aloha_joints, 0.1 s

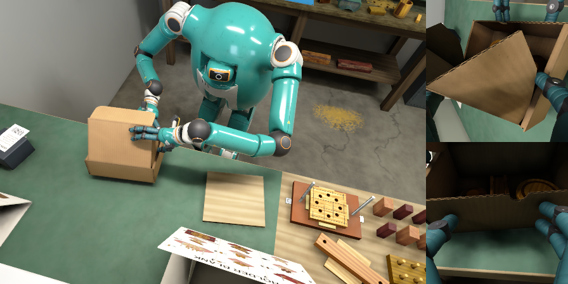R joints 14 44 -28 131 -12 -41 138, 473 -157 52, 89 33 -30, 35 -94 1, 97, tips 0 -57 145, 12 58 146, -12 56 146. L joints 70 36 -38 97 78 -63 -5, 534 -59 152, 18 -76 -62, -37 53 -76, 109, tips 0 55 146, 12 -81 140, -12 -61 146. Torso joints 444. Base. Camera 966 379 962, -55 -24 -80, -48 87 7
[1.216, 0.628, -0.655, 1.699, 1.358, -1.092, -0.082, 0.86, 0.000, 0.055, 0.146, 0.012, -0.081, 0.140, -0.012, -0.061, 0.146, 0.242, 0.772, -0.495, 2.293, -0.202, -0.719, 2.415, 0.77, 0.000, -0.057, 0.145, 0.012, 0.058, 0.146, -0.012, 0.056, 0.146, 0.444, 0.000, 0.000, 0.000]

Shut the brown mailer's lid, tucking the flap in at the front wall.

[1.343, 0.619, -0.697, 1.631, 1.383, -1.252, 0.036, 0.73, 0.000, 0.054, 0.147, 0.012, -0.057, 0.147, -0.012, -0.055, 0.148, 0.259, 0.776, -0.498, 2.287, -0.189, -0.716, 2.413, 0.76, 0.000, -0.058, 0.145, 0.012, 0.053, 0.147, -0.012, 0.056, 0.146, 0.443, 0.000, 0.000, 0.000]
